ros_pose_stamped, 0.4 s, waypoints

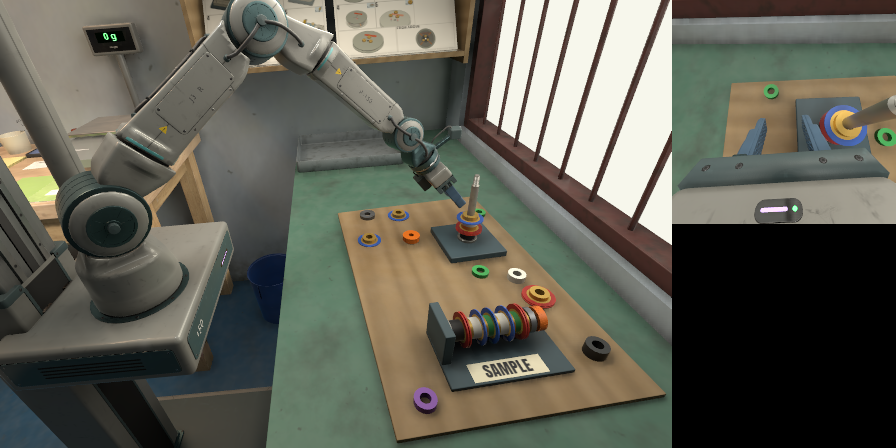R 721 251 94, 61 8 -79, 12 -99 0, 50. Base. Camera 414 -495 521, 1 84 -54, 100 -6 -7
pose: {position: {x: 0.7209, y: 0.2510, z: 0.0937}, orientation: {x: -0.943, y: -0.057, z: -0.327, w: 0.022}}
gripper: {position: 0.0501}
base: {forward: 0.0000, left: 0.0000, turn_left: 0.000}

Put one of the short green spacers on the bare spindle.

pose: {position: {x: 0.7997, y: 0.2894, z: 0.0556}, orientation: {x: -0.949, y: -0.007, z: -0.316, w: 0.006}}
